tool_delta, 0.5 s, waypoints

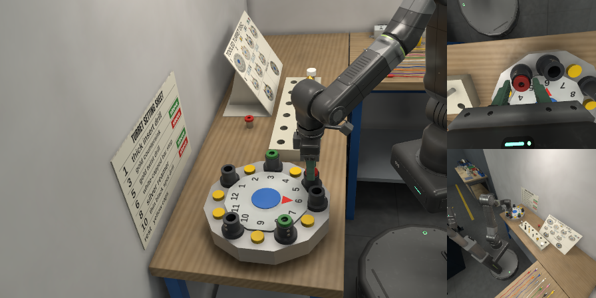R 137 759 875, 0 100 0, -23 0 -97, 45. Base. Camera 895, -8 60 80, 99 13 0

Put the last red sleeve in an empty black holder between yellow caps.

R483475463500500500507 B500500500
